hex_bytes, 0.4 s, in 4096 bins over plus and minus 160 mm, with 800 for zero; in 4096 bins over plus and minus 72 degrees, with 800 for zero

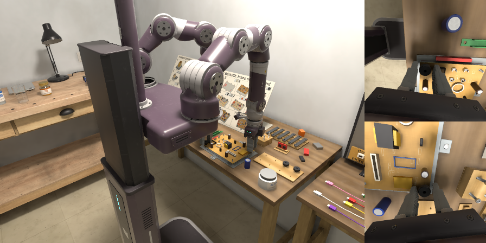R 292 642 926, 2 100 2, 59 -3 81, 33. L 83 639 992, -2 100 -1, 87 3 48, 33. Base. Camera 678, -2 47 88, 100 5 0

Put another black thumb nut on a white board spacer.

6D07E55C48078067CF9CF9307A65A77FF7FA72EA54800800800
